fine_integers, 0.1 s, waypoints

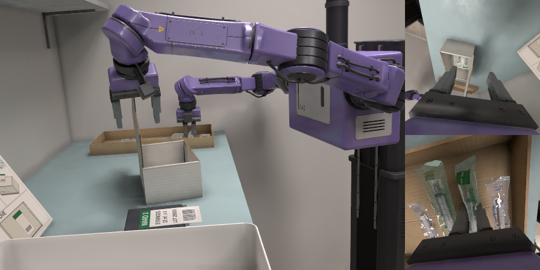R 398 -517 17, -3 -10 -100, -97 25 0, 20. L 647 191 241, -4 -50 -86, 100 -2 -3, 70. Base. Camera 706 1081 391, -21 -95 -22, -97 23 -7
39761,-51650,1735,18730,-24212,937,1994,64700,19054,24077,19494,19295,-5592,7008,0,0,0

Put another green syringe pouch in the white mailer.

39717,-51644,1718,18744,-24225,923,1566,64721,19034,24041,19494,19294,-5594,7008,-27,0,-7
